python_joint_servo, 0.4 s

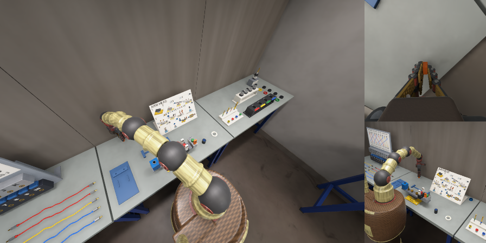R joints -21 66 14 41 0 58 -113, 793 287 896, 0 0 -100, 72 69 0, 11. Torso joints 337. Base. Camera 46 154 1822, 52 -35 -78, -55 -84 1
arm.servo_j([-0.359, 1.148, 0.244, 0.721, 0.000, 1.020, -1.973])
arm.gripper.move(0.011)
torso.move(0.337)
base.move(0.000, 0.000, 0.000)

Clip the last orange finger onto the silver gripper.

arm.servo_j([-0.345, 1.013, 0.290, 0.833, 0.000, 1.000, -1.970])
arm.gripper.move(0.000)
